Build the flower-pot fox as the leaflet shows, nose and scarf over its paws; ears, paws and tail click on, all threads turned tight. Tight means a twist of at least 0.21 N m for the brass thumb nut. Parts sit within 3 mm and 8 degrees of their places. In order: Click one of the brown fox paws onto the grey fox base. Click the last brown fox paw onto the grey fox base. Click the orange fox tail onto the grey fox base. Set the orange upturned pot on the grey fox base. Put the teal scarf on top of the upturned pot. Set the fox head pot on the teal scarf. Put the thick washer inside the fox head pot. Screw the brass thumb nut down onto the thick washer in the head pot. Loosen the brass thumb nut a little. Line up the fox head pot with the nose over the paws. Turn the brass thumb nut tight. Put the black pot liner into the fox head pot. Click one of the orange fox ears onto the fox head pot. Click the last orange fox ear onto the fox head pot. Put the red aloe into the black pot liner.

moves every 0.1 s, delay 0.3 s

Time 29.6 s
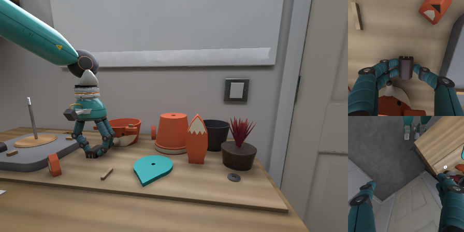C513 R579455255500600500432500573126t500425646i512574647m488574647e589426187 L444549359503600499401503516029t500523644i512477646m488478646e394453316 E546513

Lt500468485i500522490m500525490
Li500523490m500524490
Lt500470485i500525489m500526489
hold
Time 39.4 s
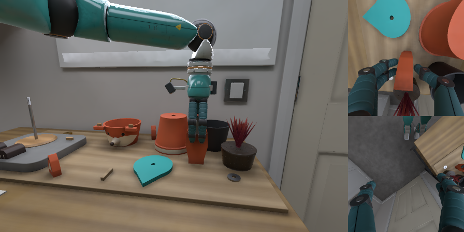C513 R579455255500600500432500573126t500425646i512574647m488574647e589426187 L515534348499600495517505598032t500525646i512476647m488475646e443469337 E546513

Lt500498501i500503501
Lt500497501m500504501
Lt500496500i500505500m500504500
Lt500502500i500499500m500504500
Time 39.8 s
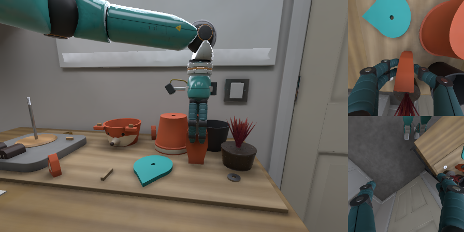C513 R579455255500600500432500573126t500425646i512574647m488574647e589426187 L515535348499600495517505598024t500520645i512480646m488479646e443469337 E546513

Lt500499500i500501500m500501500
Lt500487495i500510496m500509497
Lt500474488i500520492m500518493
Lt500467481i500526488m500525488
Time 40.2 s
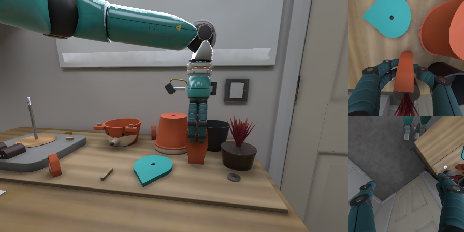C513 R579455255500600500432500573126t500425646i512574647m488574647e589426187 L515534348499600495517505598022t500521646i512481647m488482647e443469337 E546513

Lt500469482
Lt500470483
Lt500470484m500525489
Li500526488
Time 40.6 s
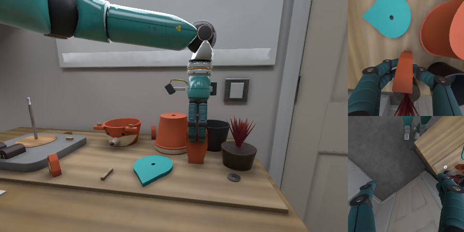C513 R579455255500600500432500573126t500425646i512574647m488574647e589426187 L515535348499600495517505598018t500517644i512482646m488482646e443469337 E546513

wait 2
L500490500
L498482500
L489482500
L477487501
L462491501
